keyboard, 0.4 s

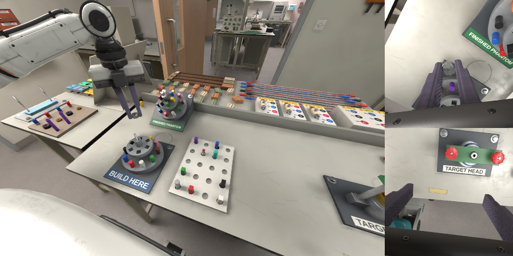R 399 178 48, 0 100 0, 93 0 -36, 128. L -207 276 372, 0 100 1, 91 0 41, 23. Base. Head 21 43. Camera 381, 0 68 73, 100 0 0

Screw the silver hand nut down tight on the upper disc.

L> d22 r24 s61 q16 x6
